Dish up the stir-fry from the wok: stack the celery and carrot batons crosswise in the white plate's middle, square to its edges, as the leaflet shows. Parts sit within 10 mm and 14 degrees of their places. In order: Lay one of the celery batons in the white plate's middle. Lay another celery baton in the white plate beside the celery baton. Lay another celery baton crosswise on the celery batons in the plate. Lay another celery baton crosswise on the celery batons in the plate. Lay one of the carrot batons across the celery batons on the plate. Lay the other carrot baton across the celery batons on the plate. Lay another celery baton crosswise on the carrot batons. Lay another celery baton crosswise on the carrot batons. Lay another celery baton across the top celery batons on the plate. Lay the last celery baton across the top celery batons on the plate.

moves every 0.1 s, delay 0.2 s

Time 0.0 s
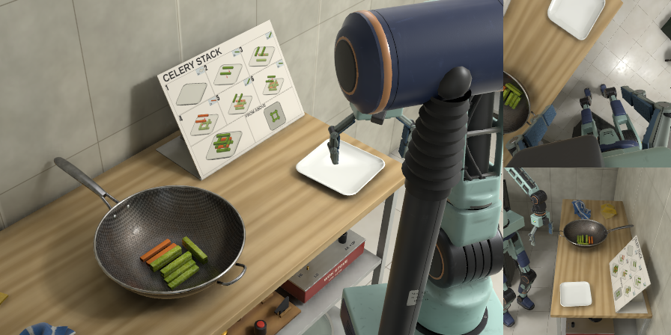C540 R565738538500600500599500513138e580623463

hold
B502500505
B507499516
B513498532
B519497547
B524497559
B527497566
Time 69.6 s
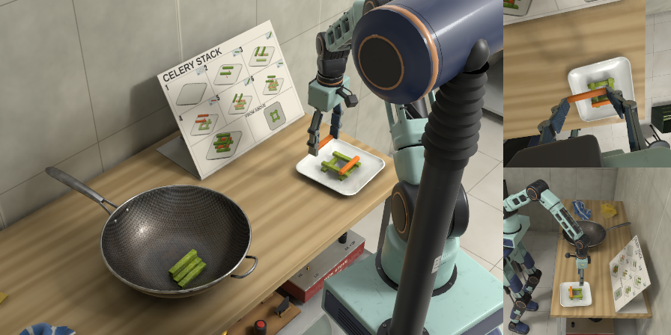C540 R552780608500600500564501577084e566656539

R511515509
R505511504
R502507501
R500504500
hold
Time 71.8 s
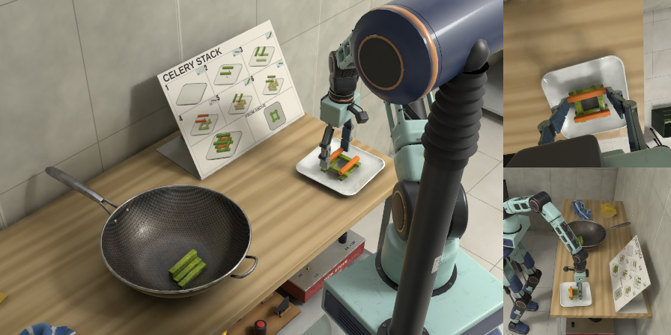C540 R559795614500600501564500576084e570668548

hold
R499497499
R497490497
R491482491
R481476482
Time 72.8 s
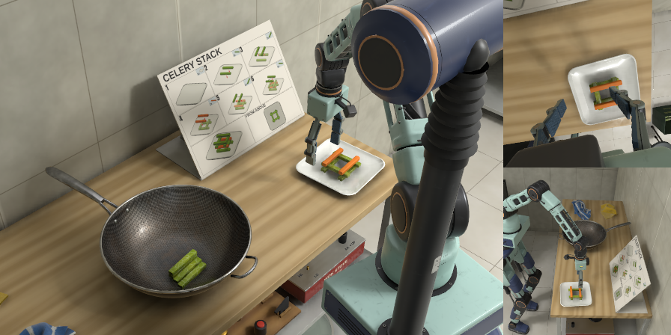C540 R548783603500600501564499577100e564656538

R463488463
R462489463499499500500
R463490463
R462492462
R461494462499499501500
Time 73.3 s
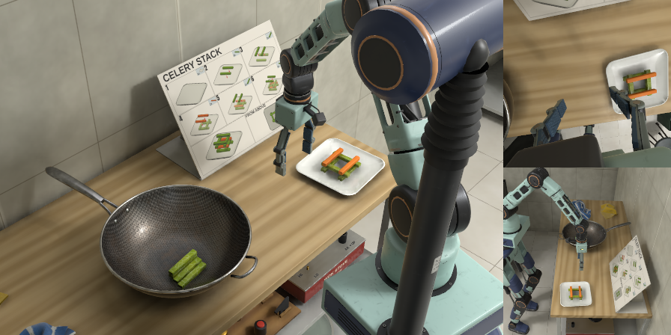C540 R527776584501600501564499577100e554646526

R461495463
R462496463500499500500
R462497463
R462499462499499500500
R462500462
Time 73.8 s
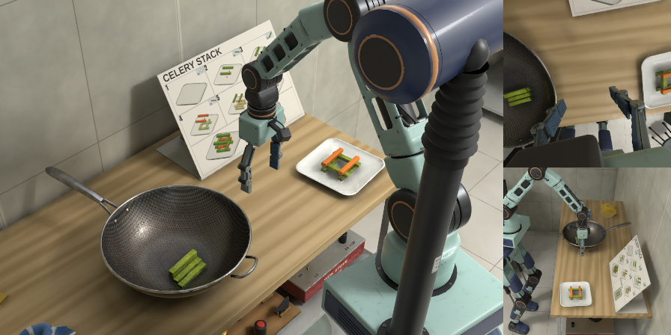C540 R505772564500600500562500578100e545641515

R462502462
R462505463500499500500
R462508463
R464511464
R465514465
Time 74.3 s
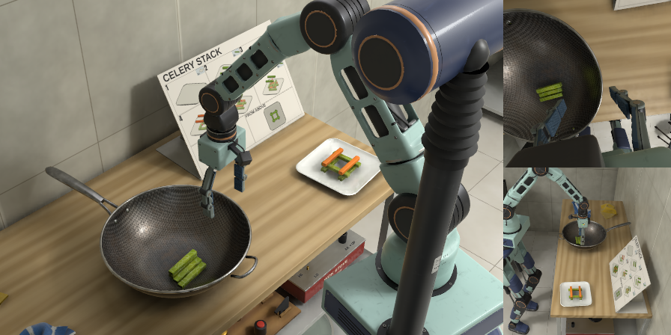C540 R484773543501600500561500579100e534642506

R468519469
R473523474
R482524482499499501500
R489524488
R494520494
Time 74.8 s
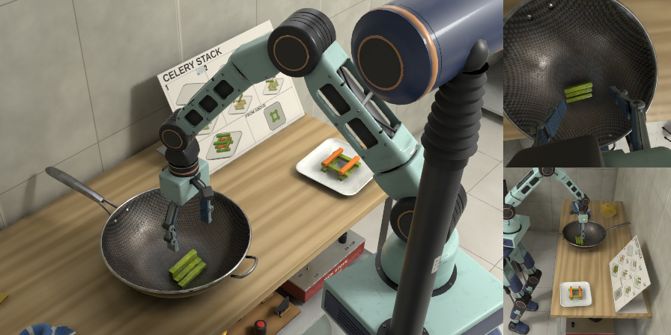C540 R465782526501600500561499579100e521649501

R498513498
R499507500
R500503500
hold
hold
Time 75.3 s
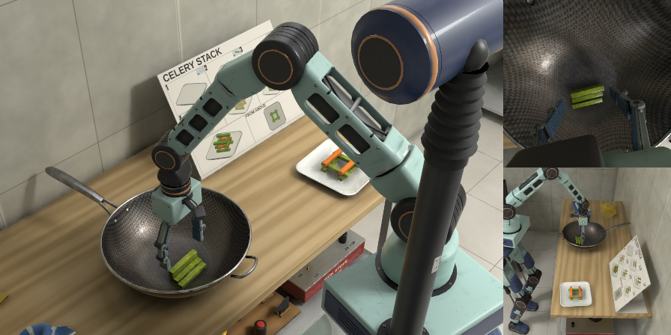C540 R462791523500600499560500580100e515655502

R500500500
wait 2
R500503500
R500506500
R500511501501500500500
R499513502
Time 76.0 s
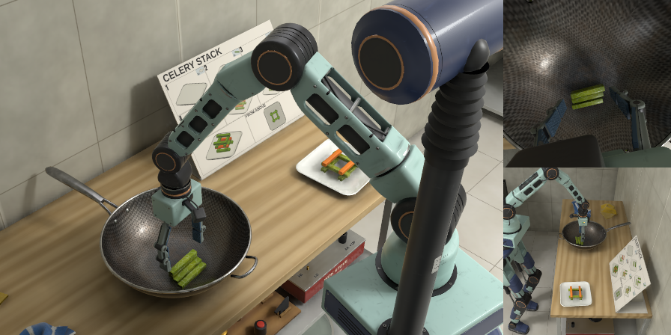C540 R462792522500600499560501580100e515655502

R499513501
R500511501
R500507500
R500504500
hold
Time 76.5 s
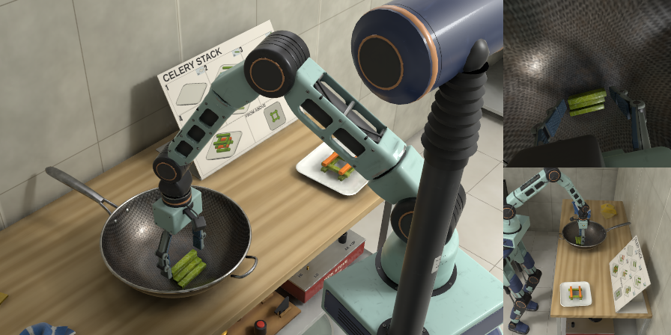C540 R462799523500600500560500580100e512659503

hold
hold
R500500500500500500478
hold
hold
hold
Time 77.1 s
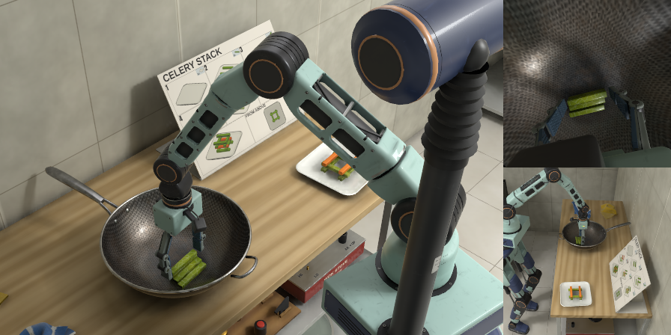C540 R462799523500600500560500580093e512660503

hold
hold
R500496500
R501489500500500500497
R505478504500503500497
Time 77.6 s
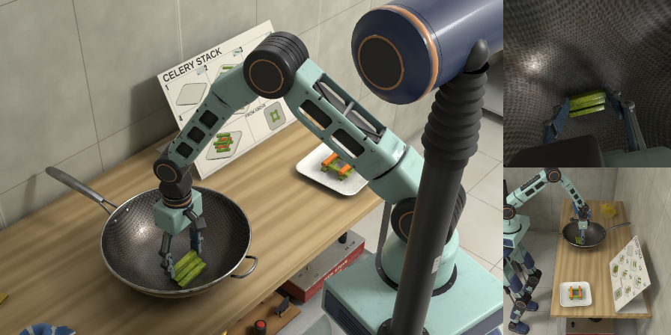C540 R462799523500600500560500580080e512660503

R511466510500507500500
R519461518500510500500
R526462525500512499500
R532468529500514499500
R535473533500516500500
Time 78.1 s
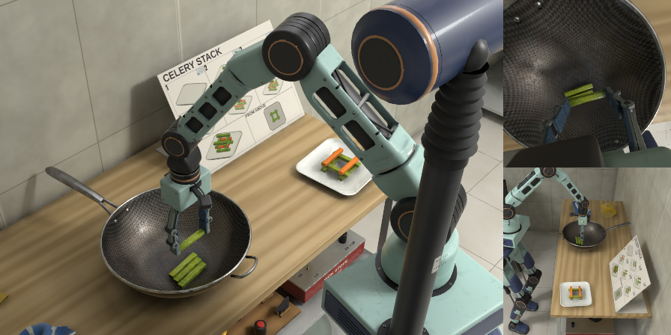C540 R468784528500600501569500572080e520650501

R537478535500516500500
R538482535500517499500
R539486535500518499500
R539488536500518499500
R539490536500518500500
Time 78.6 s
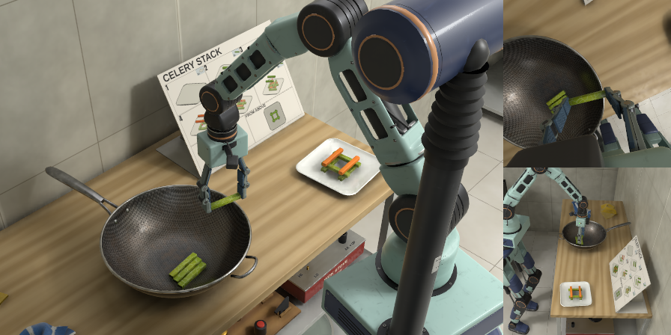C540 R488771546500600500588500548080e534640503

R539492536500519500500
R538494535500519499500
R537496535500519499500
R538498535500518500500
R539498536501519500500
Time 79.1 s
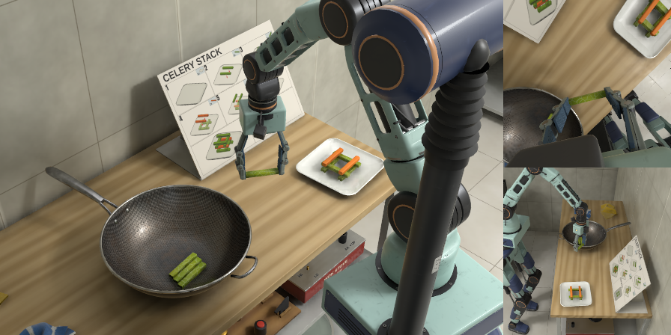C540 R510766565500600500599500514080e543638508

R539500536501519499500
R538502536500518499500
R540504537500518500500
R540505537501518500500
R540507536501518500500
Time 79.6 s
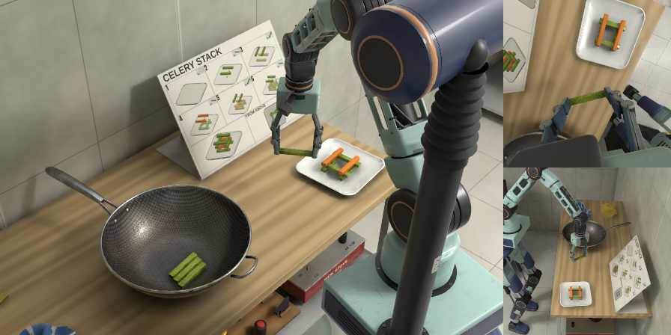C540 R532766584500600500598499479080e549641517

R539509536501517500500
R540513537500516500500
R539516535500515500500
R535520532501513500500
R530522527501511499500
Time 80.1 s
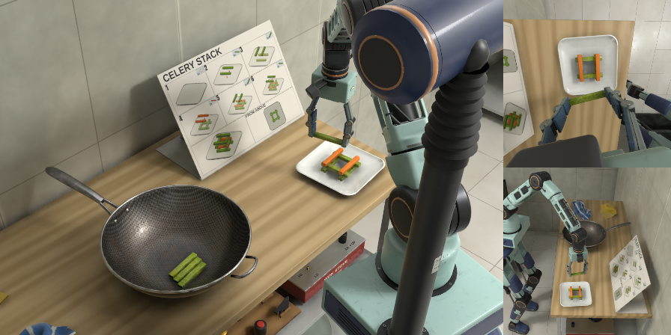C540 R554771604500600500586500449080e554650530

R521523520501508500500
R514523514501505500500
R508519508501503500500
R503514504
R500508500
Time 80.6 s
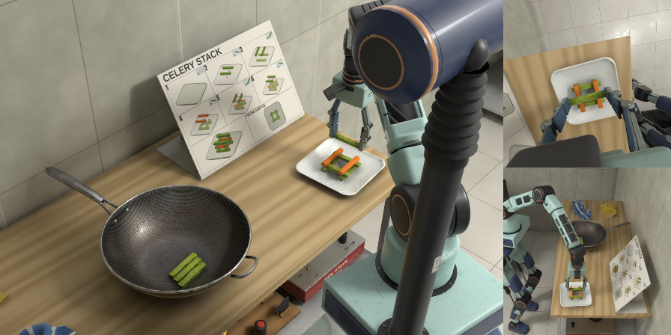C540 R567783615500600500577500436080e560663542

R500503500
hold
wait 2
R500504500
R500508500
R500511500
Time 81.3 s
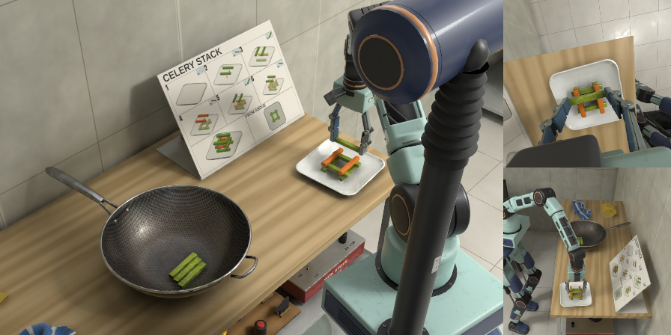C540 R568786616500600500576500435080e560665544

R501513500
R501512500
R500509501
R500506501
R500504500
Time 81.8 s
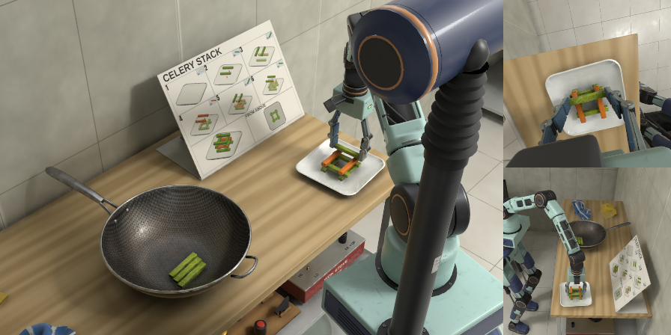C540 R568792616500600500576500435080e560669546

hold
hold
hold
R500503500499500500520
hold
hold
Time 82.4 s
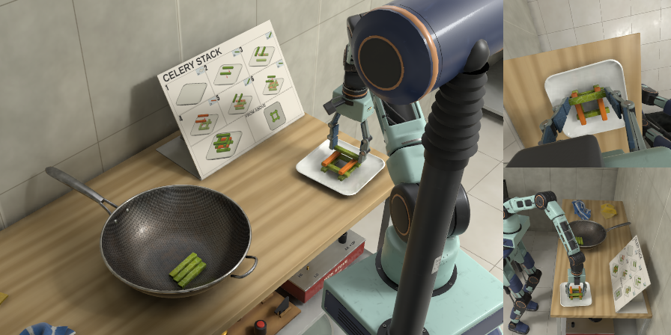C540 R568793616500600501576500435080e560670547

hold
hold
hold
R500496499
R499489498
R493479494500498500500
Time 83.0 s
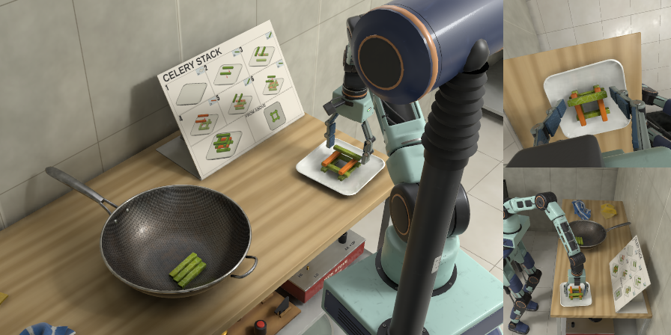C540 R568794616500600500576500435100e560670547

R484471486500494500500
R474469477500490500500
R467472471500487500500
R463478467500485500500
R462483466499485500500
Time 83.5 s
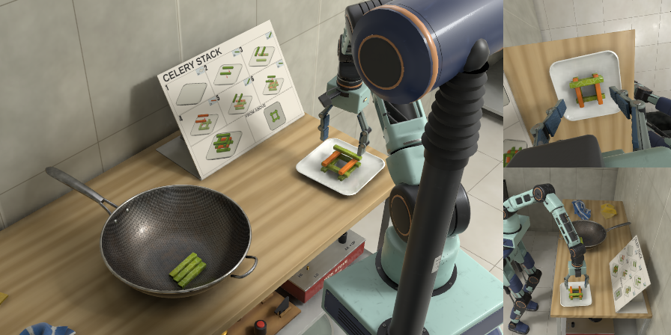C540 R561782610500600500581500442100e557660540

R460485464499484500500
R460488465499483500500
R460490464499482500500
R460492464499481500500
R461494465499481500500
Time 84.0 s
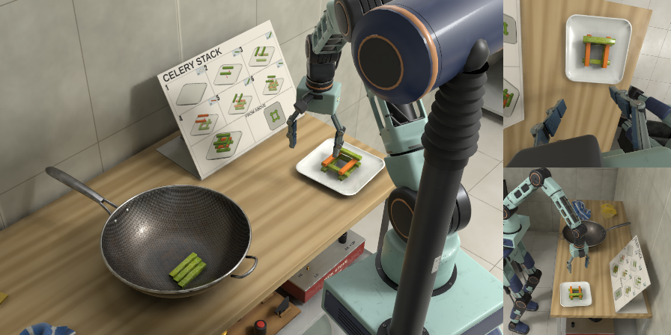C540 R540773592500600501595500468100e551646525

R462496466499482500500
R462497466499482500500
R462498466500481501500
R463500466500481501500
R463501467499482500500
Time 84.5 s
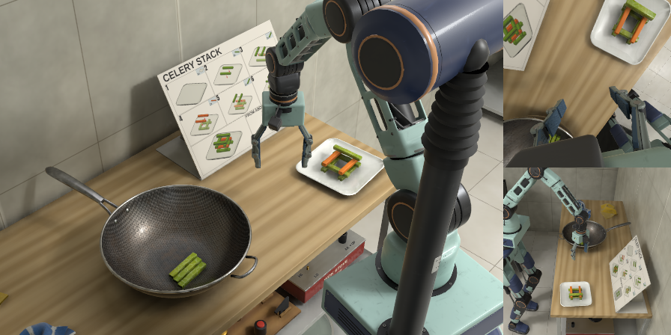C540 R518770573500600500600500503100e545641514

R462502466499482500500
R462503466500482500500
R461505465500482501500
R460507465499482501500
R460510464499482500500
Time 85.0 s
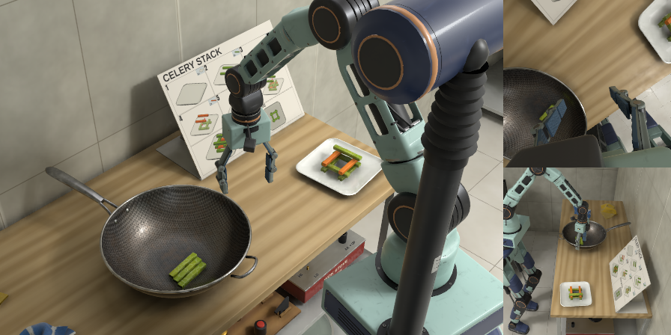C540 R497770555500600500593500538100e538640507

R461512464500483500500
R461515465500484501500
R463519467500485501500
R467523471500487501500
R473526476500489500500
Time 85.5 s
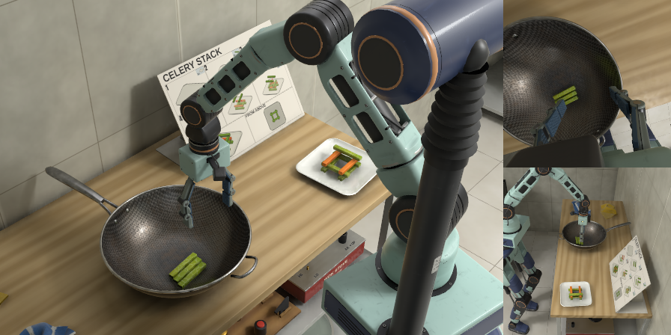C540 R475776536500600500575500566100e527644503

R480526482500492500500
R487525488500495501500
R494520494500497501500
R498513498
R499508499
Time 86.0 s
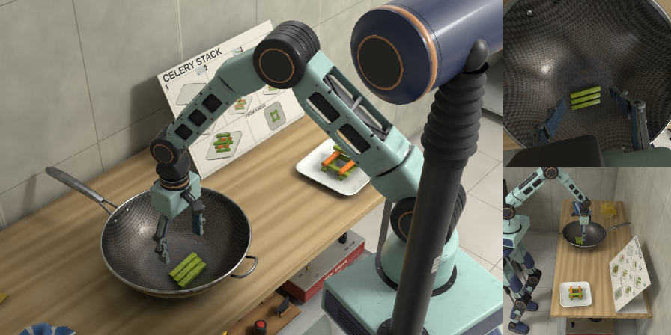C540 R461790525501600500562500579100e515655502

hold
R500501500
hold
hold
hold
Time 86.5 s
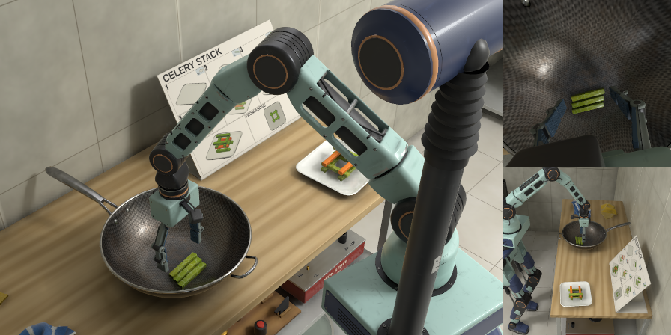C540 R461794524500600500561500579100e513657502

R501503500
R501506500
R501511500
R500513500500500501500
R500513499
R501511499
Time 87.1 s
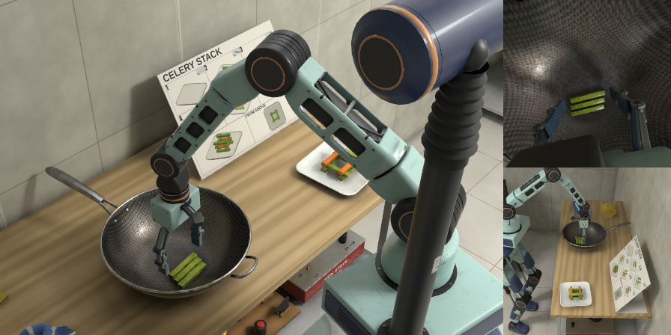C540 R461797524500600500561500579100e512659503

R500507500
R500504500
R500502500
R500501500
hold
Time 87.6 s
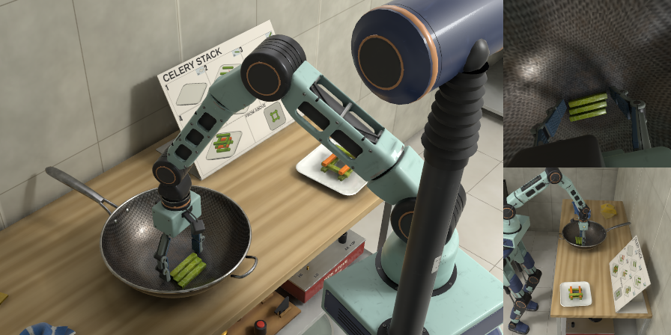C540 R461802524499600500561501579100e511662504

hold
R500500500500500500477
hold
hold
hold
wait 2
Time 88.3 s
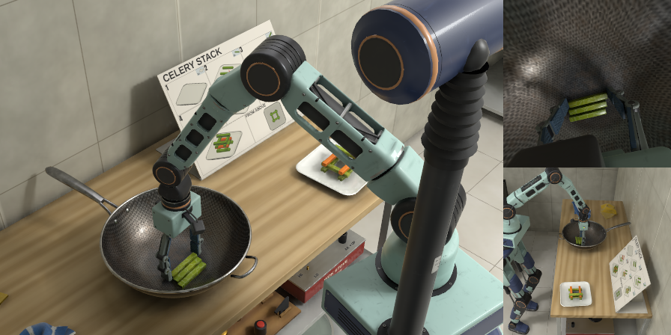C540 R461802524499600500561501579085e511662504

R500497500
R500490501
R503478503500502500500
R507466506500506500500
R514459512500510500500
